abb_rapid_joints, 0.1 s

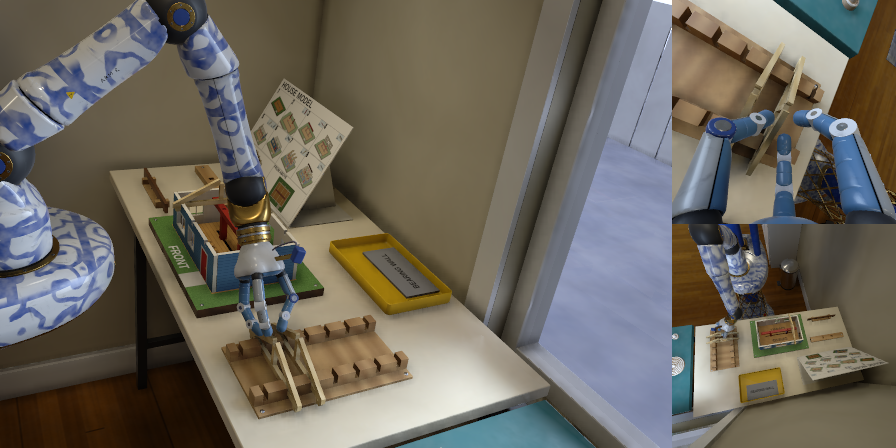R joints 2 45 -1 118 110 -37 62, 454 -166 67, 1 -58 -81, -100 0 -1, 26, tips 0 -21 146, 18 11 146, -18 11 146. Torso joints 576. Base. Camera 43 -1010 764, 47 76 -46, 88 -46 13
MoveAbsJ [2.0,44.7,-1.2,118.1,110.3,-37.2,61.7], vmax, fine, tool0;
g_MoveTo 25.9;
Set_thumb [0.0,-21.2,146.4];
Set_index [17.8,10.7,146.2];
Set_middle [-17.9,10.6,146.1];
Set_torso [576.1];
Set_base [0.0,0.0,0.0];

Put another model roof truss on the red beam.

MoveAbsJ [1.4,47.0,-2.0,117.6,108.5,-36.1,64.2], vmax, fine, tool0;
g_MoveTo 19.7;
Set_thumb [0.0,-16.7,146.4];
Set_index [15.3,8.7,146.2];
Set_middle [-15.4,8.7,146.1];
Set_base [0.0,-0.1,0.0];
